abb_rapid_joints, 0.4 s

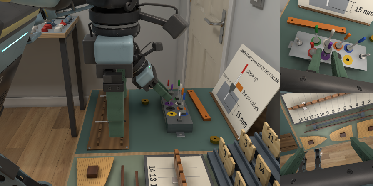R joints 5 132 36 109 127 -82 38, 445 -319 1085, 0 0 -100, 0 -100 0, 110. L joints 136 23 -119 114 49 -69 107, 570 88 902, 69 2 -73, 2 -100 0, 24. Torso joints 381. Base. Camera 472 -709 1303, 2 90 -44, 100 -2 0
T_ROB_R: MoveAbsJ [4.7,132.0,35.7,108.5,127.1,-82.3,37.7], vmax, fine, tool0;
T_ROB_R: g_MoveTo 110.0;
T_ROB_L: MoveAbsJ [135.6,22.8,-119.4,113.8,48.8,-69.1,106.9], vmax, fine, tool0;
T_ROB_L: g_MoveTo 23.7;
Set_torso [380.7];
Set_base [0.0,0.0,0.0];

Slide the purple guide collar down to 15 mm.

T_ROB_L: MoveAbsJ [139.2,23.3,-118.1,112.9,53.5,-68.4,103.5], vmax, fine, tool0;
T_ROB_L: g_MoveTo 26.7;
Set_base [-0.1,0.0,0.0];
